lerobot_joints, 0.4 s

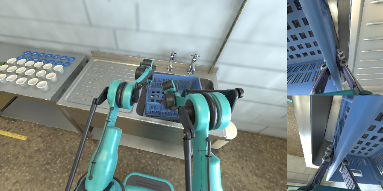R joints -17 46 138 -25 92 100, 603 -109 39, 8 -41 -91, 99 13 3, 9. L joints -3 63 118 0 81 10, 777 141 24, 15 -2 -99, -13 99 -3, 10. Torso joints 220. Camera 52 17 827, 61 14 -78, 22 -98 0
{"right_j1.pos": -17.5, "right_j2.pos": 46.2, "right_j3.pos": 138.1, "right_j4.pos": -24.5, "right_j5.pos": 92.2, "right_j6.pos": 100.0, "right_grip.pos": 8, "left_j1.pos": -2.7, "left_j2.pos": 63.2, "left_j3.pos": 117.7, "left_j4.pos": 0.4, "left_j5.pos": 81.1, "left_j6.pos": 10.1, "left_grip.pos": 8, "t1.pos": 220.3}

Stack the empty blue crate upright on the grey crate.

{"right_j1.pos": -17.0, "right_j2.pos": 50.5, "right_j3.pos": 140.3, "right_j4.pos": -25.8, "right_j5.pos": 89.3, "right_j6.pos": 96.5, "right_grip.pos": 0, "left_j1.pos": -1.8, "left_j2.pos": 64.7, "left_j3.pos": 121.4, "left_j4.pos": 1.0, "left_j5.pos": 78.4, "left_j6.pos": 13.1, "left_grip.pos": 0, "t1.pos": 220.4}
